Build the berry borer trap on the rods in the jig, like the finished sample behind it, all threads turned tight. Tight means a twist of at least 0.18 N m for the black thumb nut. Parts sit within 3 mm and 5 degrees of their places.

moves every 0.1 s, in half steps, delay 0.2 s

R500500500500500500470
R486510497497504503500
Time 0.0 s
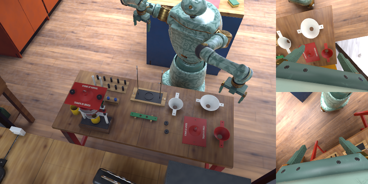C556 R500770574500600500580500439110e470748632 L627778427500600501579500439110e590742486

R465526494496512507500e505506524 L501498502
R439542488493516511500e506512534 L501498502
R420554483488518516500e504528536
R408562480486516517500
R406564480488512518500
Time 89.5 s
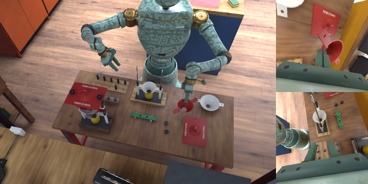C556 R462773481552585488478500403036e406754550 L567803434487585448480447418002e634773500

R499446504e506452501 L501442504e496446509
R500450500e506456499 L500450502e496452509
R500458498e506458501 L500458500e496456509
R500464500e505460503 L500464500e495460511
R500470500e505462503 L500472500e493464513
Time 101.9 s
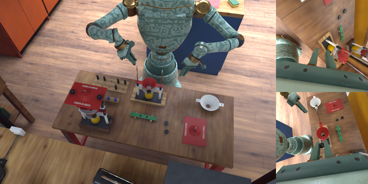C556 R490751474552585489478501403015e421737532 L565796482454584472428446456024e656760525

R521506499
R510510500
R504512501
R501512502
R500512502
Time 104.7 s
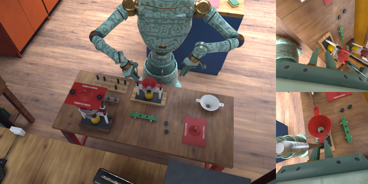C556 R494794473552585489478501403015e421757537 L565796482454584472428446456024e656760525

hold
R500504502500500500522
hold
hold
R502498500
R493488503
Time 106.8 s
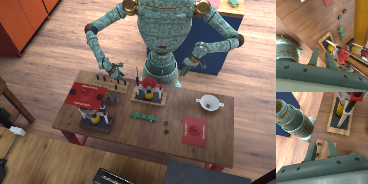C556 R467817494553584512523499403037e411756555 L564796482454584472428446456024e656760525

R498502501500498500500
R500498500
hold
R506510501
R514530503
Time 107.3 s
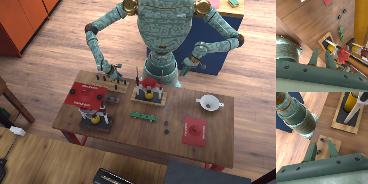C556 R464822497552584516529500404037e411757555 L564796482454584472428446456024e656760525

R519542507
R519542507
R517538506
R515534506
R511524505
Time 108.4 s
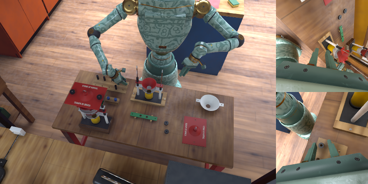C556 R470835499551584516529500404037e414763554 L564796482454584472428446456024e656760525

hold
hold
R502486500
R502462500498502500494
R506434501498508500504
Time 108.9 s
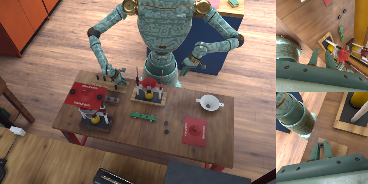C556 R470835499551584516529500404015e414763554 L564796482454584472428446456024e656760525

R516412502500514500500
R528402503502518500500
R540400503500520498500
R551404502500524498500
R557410501500524498500
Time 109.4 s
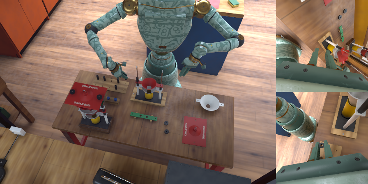C556 R473817499552585510520500402015e410756557 L565796482454584472428446456024e656760525

R563414496500526500500
R565416493500526500500
R569418488500528498500
R570422484500530498500
R572424476500530498500
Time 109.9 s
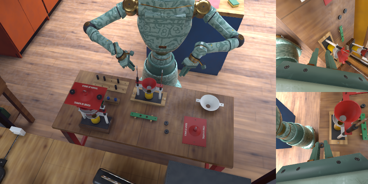C556 R488792498553585498497500400015e410752554 L564796482454584472428446456024e656760525

R573426470500532500500
R571430461500532500500
R568432455498532500500
R566434446498534500500
R563438441500534498500
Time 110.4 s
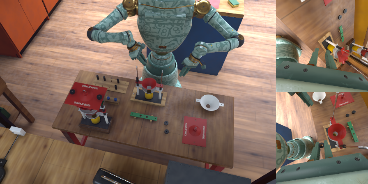C556 R507772491550585484469500405015e420750536 L565796482454584472428446456024e656760525

R561442432500534498500
R558448428498534500500
R549456433498530500500
R535468447498522500500
R521480464498514500500
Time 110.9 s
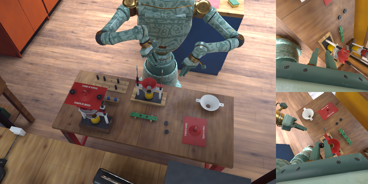C556 R524756474543585469441501419015e439740516 L564796482454584472428446456024e656760525

R508492483
hold
hold
hold
hold
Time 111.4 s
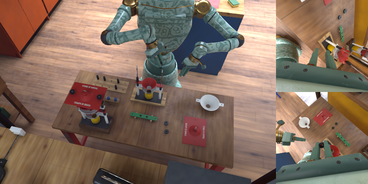C556 R530751466539585464432500427015e447736512 L565796482454584472428446456024e656760525

R510498494
R517500488
R517506490
R509510496
R502512499
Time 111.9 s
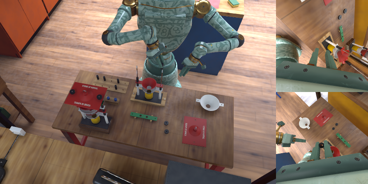C556 R532752464539585464432500426015e448735511 L565796482454584472428446456024e656760525

R500512500
R500512500
R500512502
R500508502
hold
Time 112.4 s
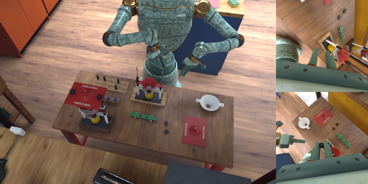C556 R533755464539585464432500426015e449737511 L565796482454584472428446456024e656760525

hold
hold
R500524502
R500550502
R500564500
R500570500
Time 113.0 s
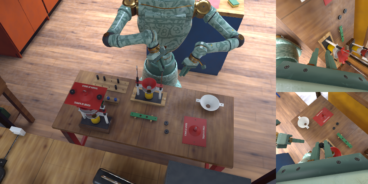C556 R533760464539585464432500426015e449739511 L565796482454584472428446456024e656760525

R500572502
R500572502e499552514
R500572502
R500570500
R498564501
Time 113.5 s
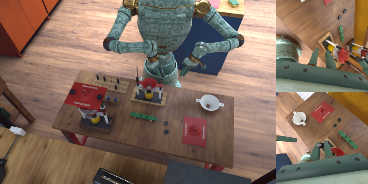C556 R533779464540585464432501426015e448752514 L565796482454584472428446456024e656760525

R500556502
R500540502
R500524502
R500510500
hold
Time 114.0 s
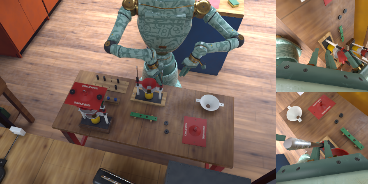C556 R533793464540584464432500427015e447761518 L565796482454584472428446456024e656760525

hold
hold
R500502500500500500522
hold
hold
hold
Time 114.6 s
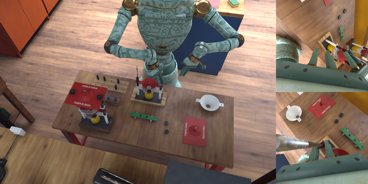C556 R533794464540584464432501427035e447762518 L565796482454584472428446456024e656760525

R494488509 L511504498
R481472520 L531512491500500502500
R475460537 L556522482497500503500
R479454555 L573532476497500505500
R489452571 L584538475496500507500
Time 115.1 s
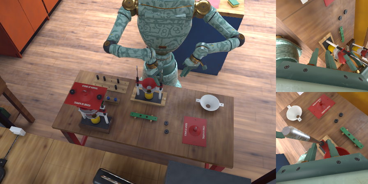C556 R531792465540584464432500427037e445761519 L567797481454584472428446456024e658759527

R498452586500498500500 L588538474496500507500
R491450590500492500500 L589538472495500505500
R470446583502488500500 L587536471495500505500
R443450565502484500500 L587536471496500507500
R419458538502480500500 L589538472496500507500
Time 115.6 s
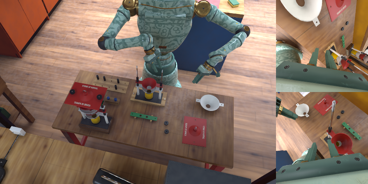C556 R527779485541584464434500425037e437755521 L589807474449580470431440458024e669754541

R404472514502478500500 L587538471495500505500
R399482494502476500500 L587538471495500505500
R395488481502476500500 L589538472495500505500
R395492475500478500500 L588538474495500505500
R398496472500480500500 L575534477497500505500
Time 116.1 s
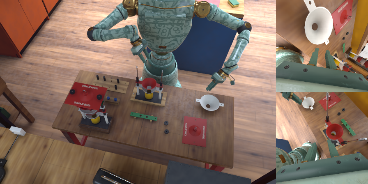C556 R506769493546584472448500414037e418748537 L613817466444576467436435460024e671753547

R398500470500480500500 L556526482497500503500
R400502470500478502500 L536516488
R400502472500478502500 L515506495
R411502477500482500500
R428502485500486500500
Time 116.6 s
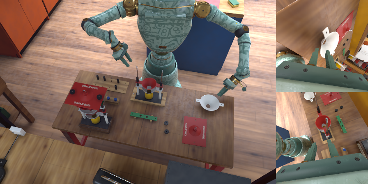C556 R478769485551584482466500406037e408743552 L631826460440572465438431462024e669759546

R454500493500490502500
R480498497
hold
hold
hold
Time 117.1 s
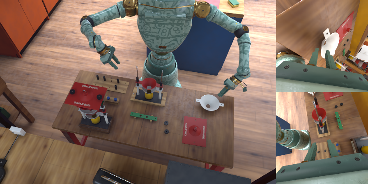C556 R462769481553584488477500403037e407740555 L631826460441572465438431462024e669759546

hold
L491512496
L480524489
L477528486
L479524487
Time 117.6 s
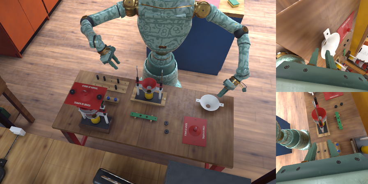C556 R462769481552584488477500403037e407740554 L630828459441573465438431462024e668760546

L482522490
L483518492
L491512496
hold
L500498500
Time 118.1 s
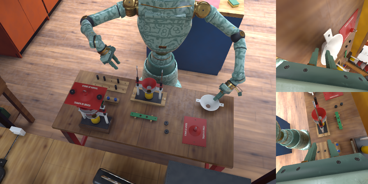C556 R462769481552584488477500403037e407740554 L625834456441572465438431462024e664766542

hold
L500498500500500500476
L500500502
hold
hold
L500496500
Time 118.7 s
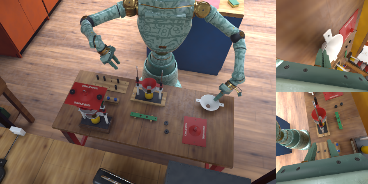C556 R462769481552584488477500403037e407740554 L625834456441572465438431462001e664766542

L500472500
L498442501
L489416504
R500500502 L478400505
L467396509
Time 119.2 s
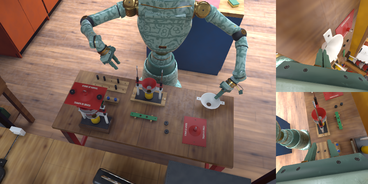C556 R462769481552584488477500403037e407740554 L624826456441573465438431462001e666763543

L456400512e520448509
L447404514500500502500
L441408515
L437410516
L435414515
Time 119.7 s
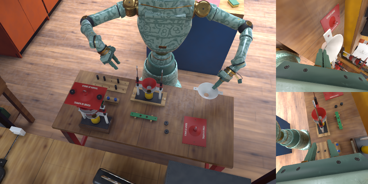C556 R462769481552584488477500403037e407741555 L613799459441573464438431462001e672749545

L430416516
L426418517
L424422519
L421424520
L419426520
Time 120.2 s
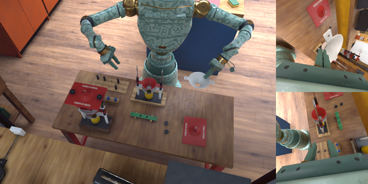C556 R462769481552584488477500403037e407741554 L595777463441573464438431462001e671745541

L417430519
L415432519
L413434520
L411436520
L409442521e444466433
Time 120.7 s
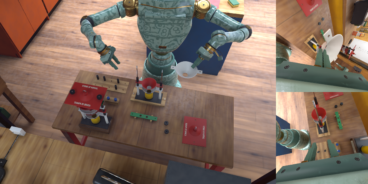C556 R462769481552584488477500403037e407741554 L573757468441573464438431462001e663744527

L407446521e436462433
L405450520
L401460520
L397472517
L396496512
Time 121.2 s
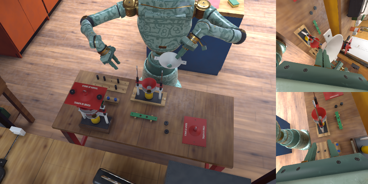C556 R462769481552584488477500403037e407741554 L547743474441573464438431462001e646736508

L402520507
L422554498
L447578489
L472576487
L488562489
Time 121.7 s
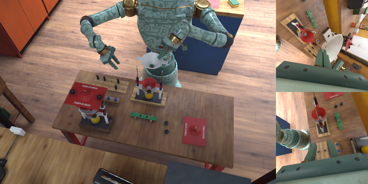C556 R462769481552584488477500403037e407741554 L523749475441573464438431462001e624734497

L497534493
L502512499
hold
hold
L504506511
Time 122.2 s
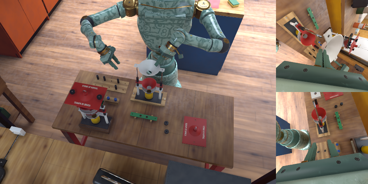C556 R462769481552584488477500403037e407741555 L520759473441572464438431462001e621743497

L506512520
L504512517
L501510506
L500512500
L500514500
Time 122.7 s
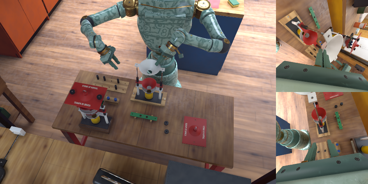C556 R462769481552584488477500403037e407741555 L521762476441572464438431462001e622744498

hold
L501502502
hold
hold
L500522500
L500544500
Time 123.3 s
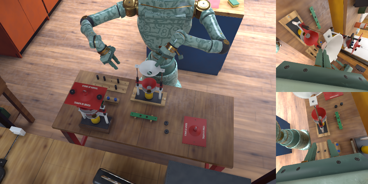C556 R462769481552584488477500403037e407741555 L521764476441572464438431462001e623746498

L500560500
L500564502
L500566502
L501566502e504550519
L502560500e502544519
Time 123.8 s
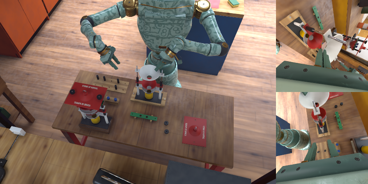C556 R462769481552584488477500403037e407741555 L521776476441572464438431462001e623754501

L500550500e502534517
L500534502
L501522502
hold
hold
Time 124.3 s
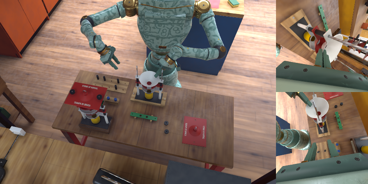C556 R462769481552584488477500403037e407740555 L521791476441572464439431462001e624764505

L500502502
hold
L500502502502500500523
hold
hold
hold
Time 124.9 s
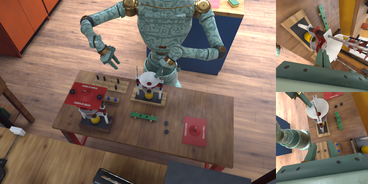C556 R462769481552584488477500403037e407740555 L521792476441572464438431463010e624765505

R498502501500498500500 L503496503
R486518509500494500500 L514480510
R473538520500488500500 L529462515
R458558531500482500500 L549444520
R446572536500480500500 L561434519
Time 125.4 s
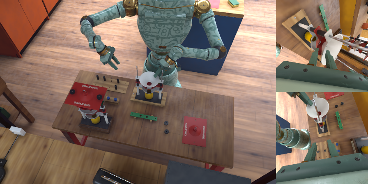C556 R461771482553584489479500402037e407741555 L522791477440572465439431462024e625764505

R443578540500478500500 L571430515
R441578539500478500500 L575426512
R441576539500478502500 L578426510
R441578541500476502500 L578428510
R441578539500476500500 L576428510
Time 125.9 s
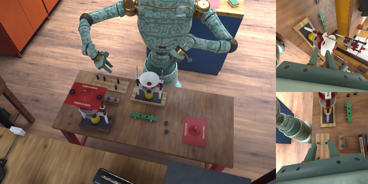C556 R447790491554584499498500400037e404742564 L538774481441572464439431462024e641752508

R441580539502478500500 L576426510
R441578539501478502500 L576426510
R446574538500478502500 L573430511
R456560531500482502500 L562442509
R466544523500486502500 L544456506
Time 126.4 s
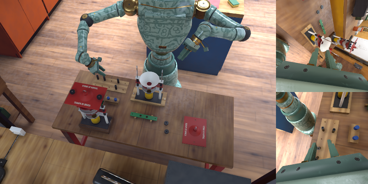C556 R431812502553584510519500402037e404745567 L559754483441572464439431462024e658738520

R481524512 L524476502
hold
hold
hold
R510518502
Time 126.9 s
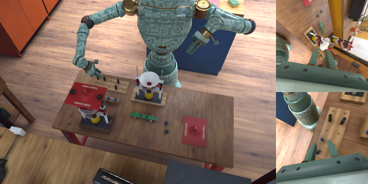C556 R423822507552584515529500404037e405748566 L569745484441572464438431462024e664733527

R517538506
R519546507
R517542506
R518536504
R515530506
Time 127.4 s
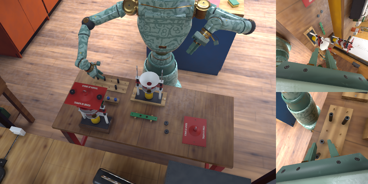C556 R426829507551584515529500404037e406751565 L569745484441572465438431462024e664733527

R509518504
hold
hold
hold
R500500500500500500474
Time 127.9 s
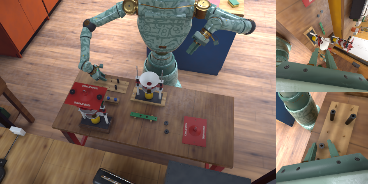C556 R430835508551584515529500404037e407754565 L569745484441572464438431462024e664733527

hold
R500498500
hold
R500484500
R502458500500500500495
R514432493
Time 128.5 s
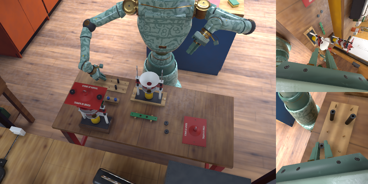C556 R429835508551584515529500404015e407754565 L569745484441572465438431462024e664733527

R531414481 L501498502
R550410473
R562412465
R567416460
R569420459
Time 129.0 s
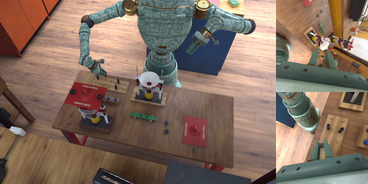C556 R435818505551585515529500404015e405747566 L569745485441572464438431462024e664733527

R571420459
R571420459
R571422459
R571420459
R569420461
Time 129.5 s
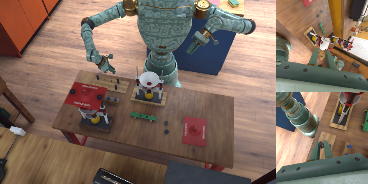C556 R454795494551585515529500404015e407746557 L569745485441572464438431462024e664733527

R569418461
R569420461
R569418461
R567418460
R567418462
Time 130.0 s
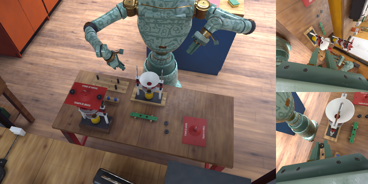C556 R473773483551585516529500404015e415742540 L569745485441572464438431462024e664733527

R559426467
R545442474
R529462482
hold
R502496500
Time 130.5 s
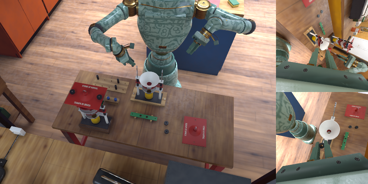C556 R489753473550585516529501404015e427733525 L569745484441572464438431462024e664733527

R500500502
hold
hold
R511498505
R520500511
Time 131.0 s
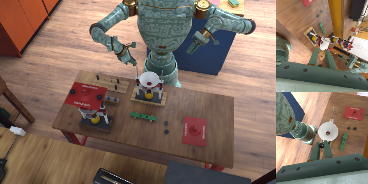C556 R491751473551585516529500404015e428732523 L569745485441572465438431462024e664733527

R520506511
R511510507
R505512503
R502512500
R500512500
